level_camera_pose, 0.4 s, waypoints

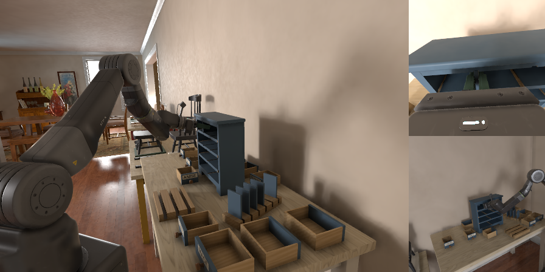R 5 195 1100, 92 25 31, 32 0 -95, 7. Base. Camera 1252, -1 21 98, 100 4 0
R501549525592525531532500405007 B500500500

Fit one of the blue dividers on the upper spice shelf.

R501549525592524531532500405024
